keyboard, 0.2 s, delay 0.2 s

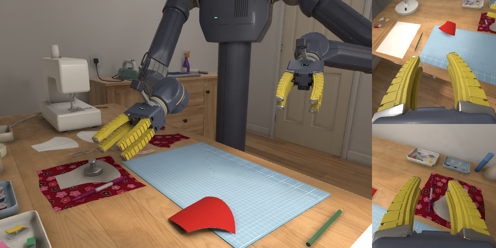R -175 219 598, -56 40 -73, -79 0 61, 61. L 281 133 690, -40 56 -72, -87 0 49, 60. Camera 311, 0 26 97, 100 0 0

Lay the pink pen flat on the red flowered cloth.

R> d17 r26 w28 i2 q1 l1 x1 L> x1
